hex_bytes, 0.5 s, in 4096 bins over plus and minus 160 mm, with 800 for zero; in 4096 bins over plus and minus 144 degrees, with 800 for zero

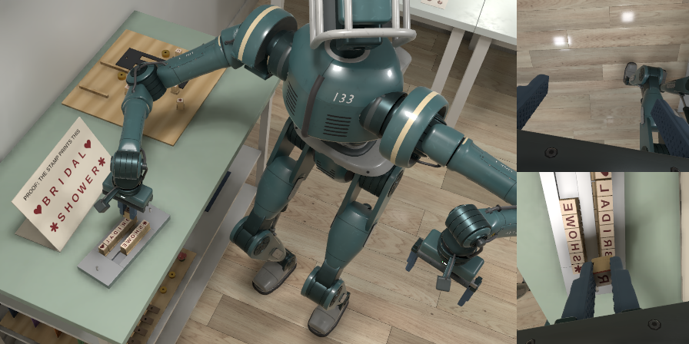R -257 1358 912, -10 99 6, -91 -12 40, 17. L 417 1154 625, 0 100 0, -78 0 63, 110. Base. Camera 1456, 4 79 61, 100 -5 0

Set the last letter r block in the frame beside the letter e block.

BFC6FA9447FA800866FFF800800800800800800000800800800
